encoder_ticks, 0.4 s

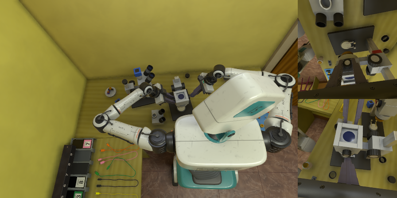R joints 84 28 -90 101 -81 62 -31, 417 39 184, -9 50 -86, 99 16 0, 0. L joints 78 74 -85 124 -77 57 -36, 388 174 189, 10 -55 -83, 98 18 0, 28. Torso joints 374. Base. Camera -135 156 1240, 45 15 -88, 2 -99 -16
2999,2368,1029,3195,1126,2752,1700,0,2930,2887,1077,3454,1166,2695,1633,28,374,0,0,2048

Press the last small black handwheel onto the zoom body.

2998,2369,1030,3195,1127,2751,1699,0,2932,2879,1078,3451,1165,2701,1642,42,374,0,0,2048
